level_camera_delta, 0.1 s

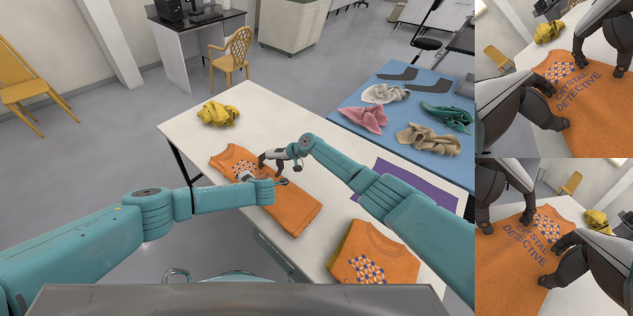R 137 628 426, -11 99 -14, -81 -1 58, 61, tips 15 9 125, 21 85 125, 4 85 125. L 50 626 340, 14 98 10, 57 0 -82, 62, tips 15 -8 124, 21 -85 125, 4 -85 125. Base. Head 0 52. Camera 1447, 0 79 62, 100 0 0

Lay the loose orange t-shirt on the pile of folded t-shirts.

R501502499500500500499t500503500i500498500m500498501 L500501501500500500499t500498500i500502500m500502500 B500500500 E500500
